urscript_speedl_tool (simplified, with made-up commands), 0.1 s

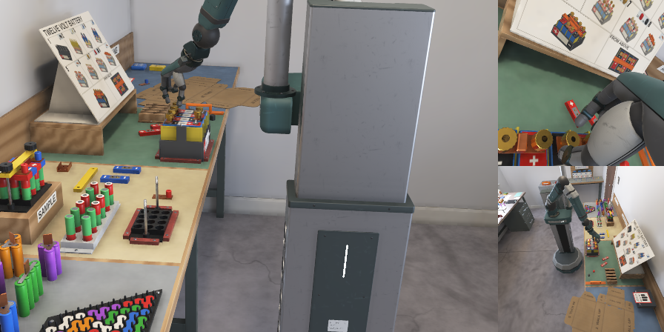R -207 460 1641, 0 100 0, -79 0 61, 17, tips 15 24 124, 15 69 125, 6 44 74. Base. Camera 1431, 1 37 93, 100 -4 0

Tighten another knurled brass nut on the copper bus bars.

speedl(in_tool([-0.008, 0.009, 0.057, 0.00, 0.00, 0.00]), a=5)
rq_move(209)
set_thumb([0.000, 0.000, 0.000])
set_index([0.000, 0.000, 0.000])
set_middle([0.000, 0.000, 0.000])
set_base([0.000, 0.000, 0.00])
